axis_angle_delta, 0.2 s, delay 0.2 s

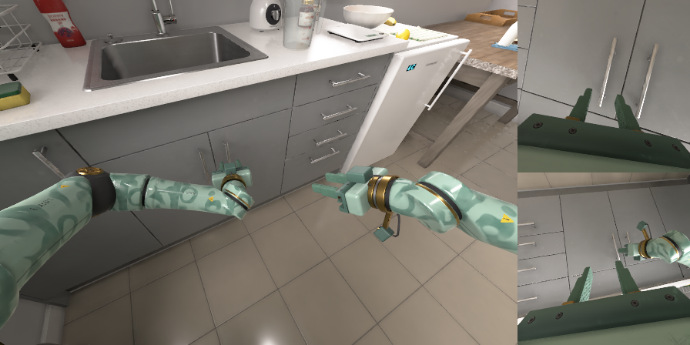R 594 -39 767, 45 70 -56, -84 55 1, 42. L 675 254 663, 83 46 -32, -49 87 -2, 42. Camera 260 23 1132, 64 20 -74, 30 -96 0

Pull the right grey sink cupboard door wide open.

right position: 0.0 0.0 0.0
left position: 3.3 2.1 -1.0
